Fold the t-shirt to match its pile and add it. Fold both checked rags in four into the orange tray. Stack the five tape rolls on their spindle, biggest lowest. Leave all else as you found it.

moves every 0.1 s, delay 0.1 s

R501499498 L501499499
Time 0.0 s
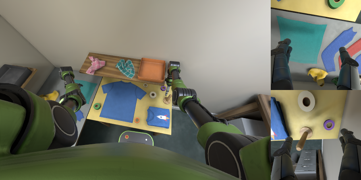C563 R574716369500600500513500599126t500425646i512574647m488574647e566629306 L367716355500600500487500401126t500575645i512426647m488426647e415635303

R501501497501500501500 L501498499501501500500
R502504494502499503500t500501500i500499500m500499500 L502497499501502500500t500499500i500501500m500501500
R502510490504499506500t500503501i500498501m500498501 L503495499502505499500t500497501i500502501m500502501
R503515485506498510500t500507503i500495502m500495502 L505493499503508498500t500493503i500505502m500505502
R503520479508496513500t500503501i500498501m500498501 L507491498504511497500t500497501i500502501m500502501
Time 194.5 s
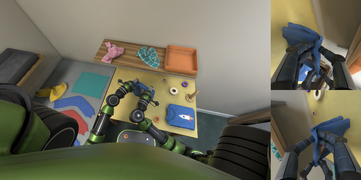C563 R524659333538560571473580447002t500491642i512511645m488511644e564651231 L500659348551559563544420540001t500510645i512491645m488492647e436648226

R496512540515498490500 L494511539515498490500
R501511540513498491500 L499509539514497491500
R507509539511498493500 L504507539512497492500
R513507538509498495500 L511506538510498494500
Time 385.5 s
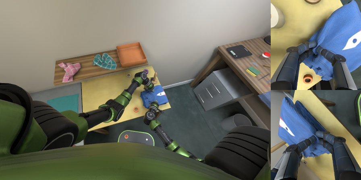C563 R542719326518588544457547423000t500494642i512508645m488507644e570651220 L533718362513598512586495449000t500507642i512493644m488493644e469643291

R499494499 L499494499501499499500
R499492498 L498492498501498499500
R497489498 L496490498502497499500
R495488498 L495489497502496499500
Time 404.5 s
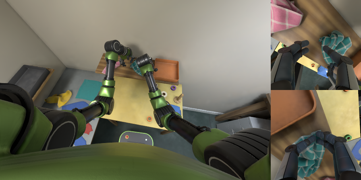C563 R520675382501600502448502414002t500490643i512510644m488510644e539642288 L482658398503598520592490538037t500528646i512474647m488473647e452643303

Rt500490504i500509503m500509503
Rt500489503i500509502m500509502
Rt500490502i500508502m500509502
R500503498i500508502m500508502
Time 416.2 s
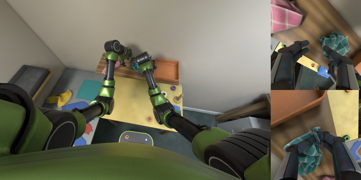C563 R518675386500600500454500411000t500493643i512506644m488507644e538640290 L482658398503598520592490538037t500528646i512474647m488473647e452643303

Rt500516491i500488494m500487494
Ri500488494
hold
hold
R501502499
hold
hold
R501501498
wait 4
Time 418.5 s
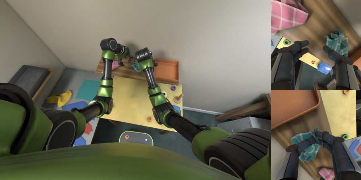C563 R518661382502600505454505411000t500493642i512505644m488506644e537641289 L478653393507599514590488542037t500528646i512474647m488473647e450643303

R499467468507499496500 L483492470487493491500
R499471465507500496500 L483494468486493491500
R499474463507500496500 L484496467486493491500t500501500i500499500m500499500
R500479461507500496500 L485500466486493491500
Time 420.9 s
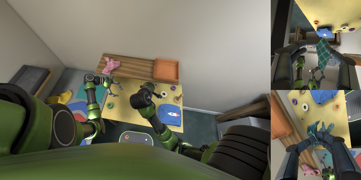C563 R521657325516594530456534416000t500493642i512505644m488506644e555655239 L465692343574552458550499587050t500534646i512467647m488467647e441654269

R502521506496500503500 L508540491492492485500
R502519508496500503500 L508535492493493486500
R502515509496500503500 L508529494494494488500
R502511509 L507521495496495490500
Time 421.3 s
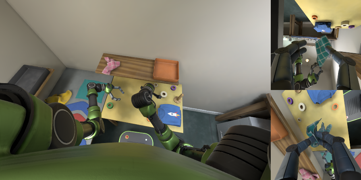C563 R522664327513596525455528415000t500493642i512505644m488506644e555655239 L468704341585534460542500591050t500534646i512467647m488467647e439653271

R501507508498500501500 L505514497497496493500
L503508497
L502503498
R501500499
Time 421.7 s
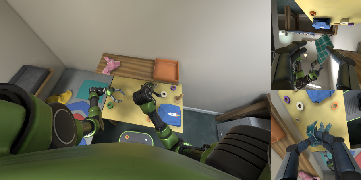C563 R521666334512597523456526414000t500493642i512505644m488506644e553655245 L468708344589526463538500593050t500534646i512467647m488467647e438653276

hold
hold
hold
hold
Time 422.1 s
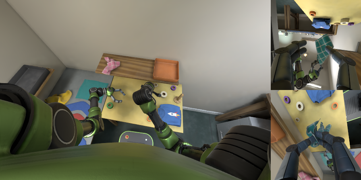C563 R522666330512597523455526414000t500493642i512505644m488506644e554655240 L470709340589526463538500592050t500534646i512467647m488467647e439653273

hold
hold
hold
hold
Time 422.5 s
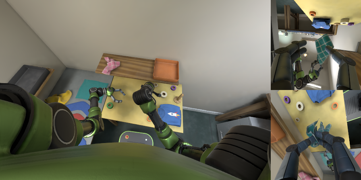C563 R521666334512597523456526414000t500493642i512505644m488506644e554655245 L468709344589526464538500593050t500534646i512467647m488467647e438653276

hold
hold
hold
hold
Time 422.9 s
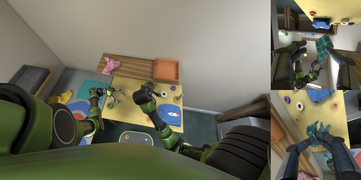C563 R522666330512597523455526414000t500493642i512505644m488506644e554655240 L470709340589526463538500592050t500534646i512467647m488467647e439653273

hold
hold
hold
hold
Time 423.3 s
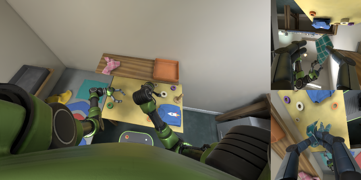C563 R521666334512597523456526414000t500493642i512505644m488506644e554655245 L468708344589526464538500593050t500534646i512467647m488467647e438653276

hold
hold
hold
hold
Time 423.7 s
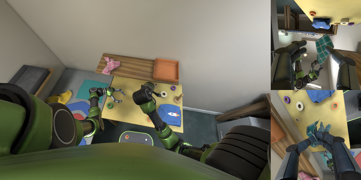C563 R522666330512597523455526414000t500493642i512505644m488506644e554655240 L470709340589526463538500592050t500534646i512467647m488467647e439653273

hold
hold
hold
hold
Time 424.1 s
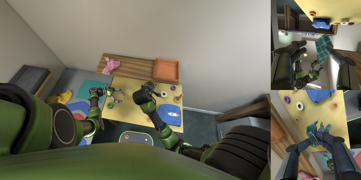C563 R522666330512597523455526414000t500493642i512505644m488506644e554655240 L470709340589526463538500592050t500534646i512467647m488467647e439653273

hold
hold
hold
hold
hold
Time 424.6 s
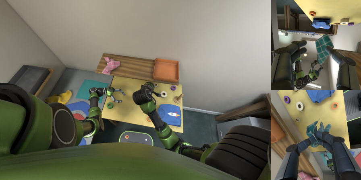C563 R522666330512597523455526414000t500493642i512505644m488506644e554655240 L470709340589526463538500592050t500534646i512467647m488467647e439653273

hold
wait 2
R501499499
Re498503502 Le500503500
Re497507504 Le501508497
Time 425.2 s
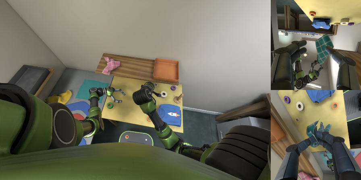C563 R522666330512597523455526414000t500493642i512505644m488506644e554655240 L470709340589526463538500592050t500534646i512467647m488467647e439653272

Re496512506 L501498499e502513495
R500498499e494516508 Le503518492
Re492520510 Le503522491
Re491523512 Le503526491
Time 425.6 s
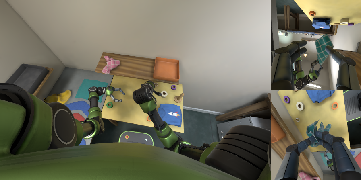C563 R524664331511597523456526414000t500493642i512505644m488506644e556658243 L472707340590526464537500593050t500534646i512467647m488467647e442656270

Re490525513 L500499499e503528491
Re489526514 Le503529491
Re488526515 Le503529492
Re488524515 Le502527494
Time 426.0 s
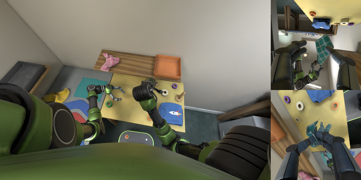C563 R523656329511597523456526414000t500493642i512505644m488506644e552658246 L471699339589527464537500593050t500534646i512467647m488467647e443657265

R501500499e489522514 Le502525495
Re490519513 Le502522496
Re492516511 L501500499e501519497
Le501514499
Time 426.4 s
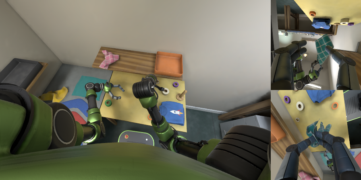C563 R523646329512597523456526414000t500493642i512505644m488506644e549654250 L471688339589527464537500593050t500534646i512467647m488467647e444655263

hold
hold
hold
hold
R501500499500499500500 L503501499499500499500
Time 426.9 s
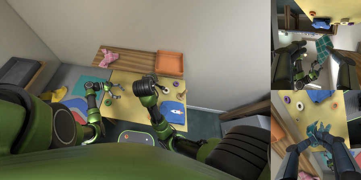C563 R523643328512597523456526414000t500493642i512505644m488506644e547653251 L470686338589526464537500593050t500534646i512467647m488467647e443654262

R501500499500497500500 L505501500499501498500
R502499500500495500500 L510502501498502497500
R503499500500493500500 L514502503498502496500t500499500i500501500m500501500
R504498501500491500500 L518504504497503494500
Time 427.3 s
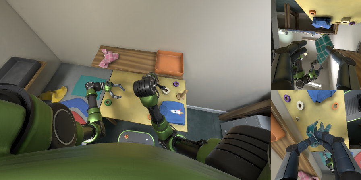C563 R521642328511597523459525412000t500493642i512505644m488506644e545652250 L471685339589523461540501592050t500534646i512467647m488467647e441652264

R504497501500489500500 L521505504497503493500
R505497501500488500500 L523505504496504492500
R505497501500488500500 L524505505496504492500t500499500i500501500m500501500
R505497501500488500500 L525505505496504492500
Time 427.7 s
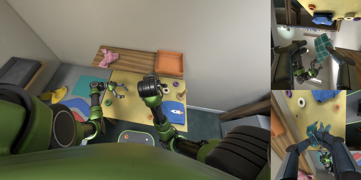C563 R523641329508597524472525407000t500493642i512505644m488506644e547652248 L479687340589512456545501589048t500533646i512468647m488468647e441652269

R504497501500488501500 L525505505496504492500t500499500
R504497502500488501500 L524505505496503492500
R505497502500488500500 L524505505497503492500t500498500i500501500m500501500
R505497502500487500500 L524505505496504493500t500499500
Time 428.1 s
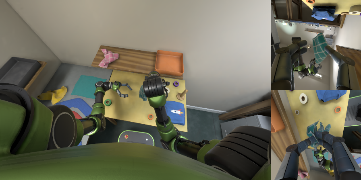C563 R525642330504597524484525404000t500493642i512505644m488506644e550654248 L487690342588503453547501588047t500532646i512468647m488468647e443652275

R505497501500488500500 L524505505497504493500
R504498501500489500500 L522505505496503493500
R503498501500490500500 L520504504497503494500
R503498500500492500500 L515503503498502495500
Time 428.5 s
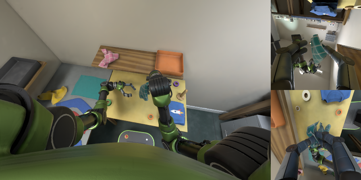C563 R526641331501597524496524403000t500493642i512505644m488506644e552654247 L494691344586494450550500586045t500532646i512469647m488469647e444649283

R502498500500494500500 L511502501499502497500
L506501500499501498500
hold
hold
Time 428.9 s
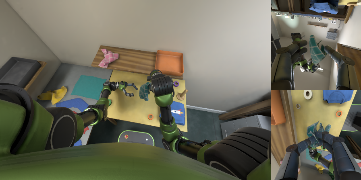C563 R526641331500597524501524403000t500493642i512505644m488506644e552654247 L497692344585491448552500585045t500532646i512469647m488469647e445648287

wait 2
L502499498
L504497497
L507496495500501500500
L509494494500502500500t500501500
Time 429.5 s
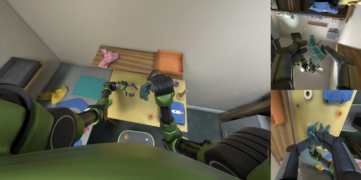C563 R527641331500597524501524403000t500493642i512505644m488506644e552654247 L498691344585491448552500585045t500532646i512469647m488469647e445648286

L512493493500503500500
L514491491500503499500i500499500m500499500
L516492489500503499500
L516493488500503499500
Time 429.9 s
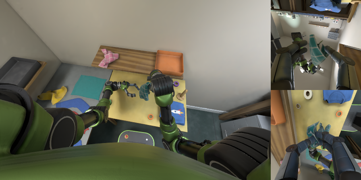C563 R527641332500597524501524403000t500493642i512505644m488506644e552654247 L502689342583490445555500584046t500532646i512469647m488469647e446649284

L516495486500504500500
L516497486499504500500t500499500i500501500m500501500
L515498484500504500500
L514499484500504500500
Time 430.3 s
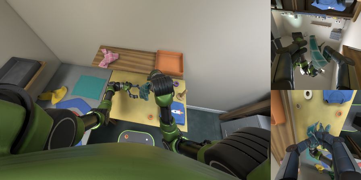C563 R526641332500597524501524403000t500493642i512505644m488506644e552654247 L507688337580490441559500581046t500532646i512469647m488469647e448650281

L512499485500504500500
L510499486500504500500
L507500489
L505500491500502500500
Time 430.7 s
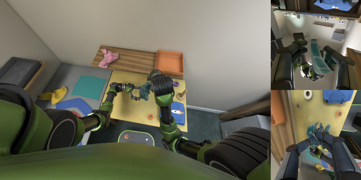C563 R526641332500597524501524403000t500493642i512505644m488506644e552654247 L510688333578490438562500578045t500532646i512469647m488469647e449651278

hold
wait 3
L500499499t500497499i500502499m500502499
Lt500491498i500507499m500507499
Lt500497499i500503499m500503499
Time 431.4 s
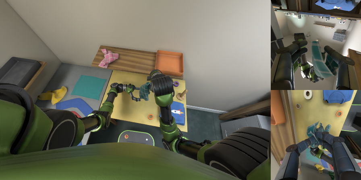C563 R526641332500597524501524403000t500493642i512505644m488506644e552654247 L511688332578490438563500578043t500530645i512470646m488470646e449651278

Lt500491498i500508499m500508499
Lt500501501i500500501m500500501
L499499499t500494499i500504499m500504499
Lt500502502i500500501m500500501
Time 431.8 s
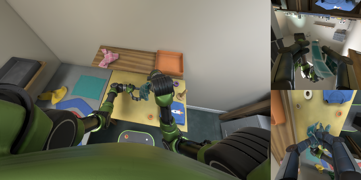C563 R526641332500597524501524403000t500493642i512505644m488506644e552654247 L511688332578490438563500578032t500524644i512475646m488475646e449651278

Lt500496499i500504499m500504499
Lt500503501i500499501m500499501
L500499500t500499500i500500501m500500501
Lt500495499i500504500m500504500
Lt500499500i500501500m500501500
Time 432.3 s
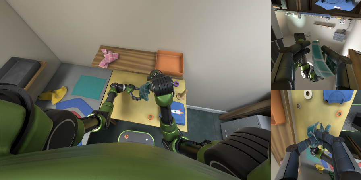C563 R526641331500597524501524403000t500493642i512505644m488506644e552654247 L511688332578490438563500578030t500524645i512476647m488476647e449651278

L500499499t500493498i500507498m500507498
Lt500501501i500501500m500501500
Lt500494499i500505499m500505499
L499499499t500501502i500500501m500500501
Lt500496499i500503499m500503499
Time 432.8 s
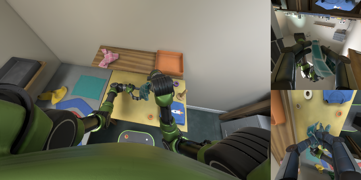C563 R526641331500597524501524403000t500493642i512505644m488506644e552654247 L511688332578490438563500578020t500518644i512481646m488481646e449651278

Lt500500501i500501501m500501501
Lt500496499i500503500m500503500
Lt500490496i500508498m500508498
Lt500499500i500501500m500501500
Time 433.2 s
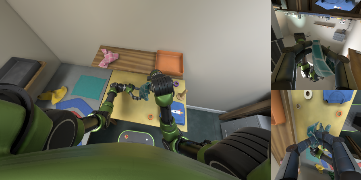C563 R526641332500597524501524403000t500493642i512505644m488506644e552654247 L510687332578490438563500578015t500516644i512483646m488483646e449651278

L500499500t500495499i500505499m500505499
Lt500504502i500498501m500498501
Lt500495499i500505499m500505499
Lt500503502i500499501m500499501
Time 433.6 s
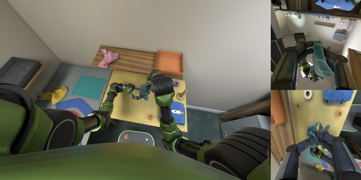C563 R526641332500597524501524403000t500493642i512505644m488506644e552654247 L510687332578490438563500578008t500512644i512487645m488487645e449651278

Lt500497499i500503499m500503499
Lt500504502i500497501m500497501
L500499499t500497499i500502500m500502500
Lt500500501i500500501m500500501
L499499499t500496498i500503499m500503499
Lt500489495i500509496m500509496
Lt500499500i500501500m500501500
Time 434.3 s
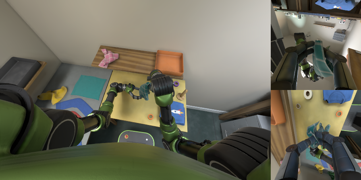C563 R526641332500597524501524403000t500493642i512505644m488506644e552654247 L510687333578490438563500578004t500510644i512489645m488489645e449651278

Lt500495499i500504499m500504499
Lt500492497i500507498m500507498
Lt500492496i500507497
Lt500486493i500512495m500513495
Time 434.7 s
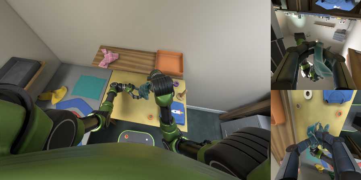C563 R526641332500597524501524403000t500493642i512505644m488506644e552654247 L510687333578490438563500578000t500505642i512494644m488493644e449651278

L500499499t500485491i500512494m500513494
Lt500485492
Li500512495m500513494
hold
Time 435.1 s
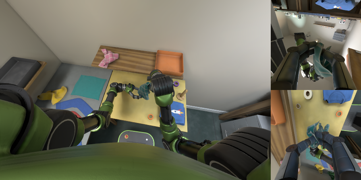C563 R526641332500597524501524403000t500493642i512505644m488506644e552654247 L510687333578490438563500578000t500504642i512495644m488494644e449651278

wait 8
L498498500501501501500
R500500499500501501500 L495496500503501503500
R500501499 L490494501506501505500
R500503498500502502500 L486491502508501507500
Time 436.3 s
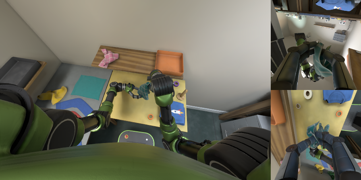C563 R526641332500597524501524403000t500493642i512505644m488506644e552654247 L509687333577494437563500577000t500504642i512495644m488494644e449651277

R500504498500503502500 L481488503510501510500
R500505498500504502500 L479485504512502512500
R500506498500504502500 L478482504513502513500
R501507498500504502500 L478480505514503514500
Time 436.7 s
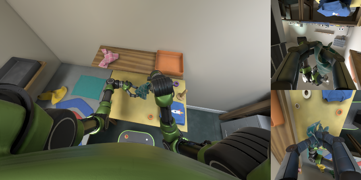C563 R526643331498597524496524403000t500493642i512505644m488506644e552654246 L501682334576513436565498576000t500504642i512495644m488494645e447652274

R501508498500504502500 L479478504514503514500
R500508498500504503500 L480478504514503514500
R500508498500504503500 L483478504515502513500
R500508498500504503500 L485477504515502512500
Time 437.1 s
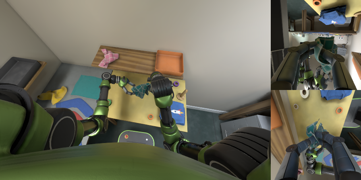C563 R526645331497597524492524403000t500493642i512505644m488506644e554654244 L496677336571532437567496574000t500504642i512496644m488494645e446653271

R500508498500504503500 L486477504516502511500
R499509498500503504500 L486476504516502511500
R499509498500503504500 L487475504516502511500
R499510498500503504500 L488473504516502511500
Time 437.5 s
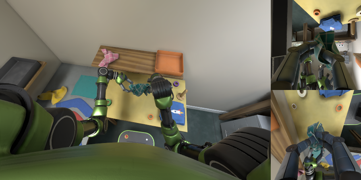C563 R526648331494597524487523404000t500493642i512505644m488506644e555655241 L491670338564552444569492572000t500504642i512496644m488494645e446653271

R498510498500504504500 L489473504516503511500
R498510498500504504500 L490473504516503511500
R498510498500504504500 L492474504516503511500
R499510498499504504500 L493475504516502511500
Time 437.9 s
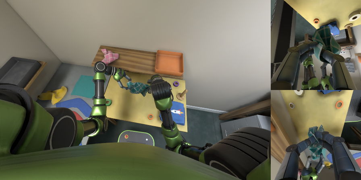C563 R525652331491597524482522404000t500493642i512505644m488506644e556655239 L487662340555569453572488568000t500503642i512496644m488494645e446652272

R500510498500504504500 L496476503516502511500
R500509498500504505500t500514493i500490495m500489495 L498477503517502511500
R500509498500504506500t500510496i500493497m500492497 L500477502517502510500
R501509497500505507500t500508497i500494498m500493498 L502476502518501509500t500486492
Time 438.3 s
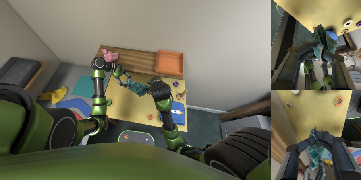C563 R525655330487596524477521405000t500493642i512505644m488506644e557655236 L486655341545582466575485564000t500503642i512496644m488494645e447652273

R501509497501505508500t500505498i500497499m500496499 L503477501518501508500
R501509497501506508500t500497501i500504501m500503501 L504477501518501508500
R500508497501505508500t500492503i500508502m500507502 L504480501518501508500
R500509496501506508500t500490503i500509502m500509502 L504482501518501508500
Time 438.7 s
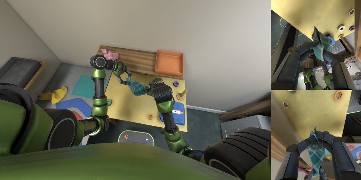C563 R525658330480595526469519407000t500491644i512508645m488508646e559654232 L486648343537591483578480560000t500503642i512496644m488494645e448652273

R501509496501506508500t500490502i500509501m500509501 L504487500516501507500
R502511495501506509500t500495500i500505500m500505500 L504490499514501506500
R504511494502506510500t500494500i500507500m500507500 L504493498511500504500
R506513493502505510500t500497500i500504500m500504500 L504495498508500503500
